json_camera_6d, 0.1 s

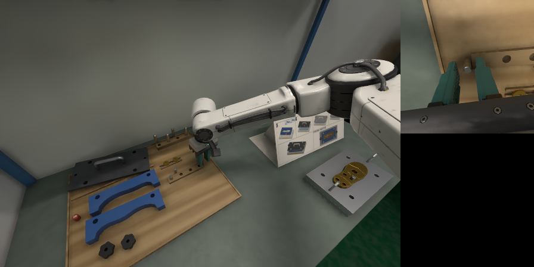R 12 104 636, 0 74 67, -82 39 -43, 27. Base. Head -35 42. Camera 542, 0 -74 -67
{"arm": {"position": [0.012, 0.104, 0.636], "rotation": [0.578, 0.545, -0.607, -0.816, 0.387, -0.429], "gripper": 0.027}, "base": [0.000, 0.000, 0.000], "head": [-0.609, 0.735]}

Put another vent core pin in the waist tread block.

{"arm": {"position": [0.012, 0.106, 0.637], "rotation": [0.579, 0.546, -0.606, -0.816, 0.388, -0.429], "gripper": 0.000}, "base": [0.000, 0.000, 0.000], "head": [-0.607, 0.735]}
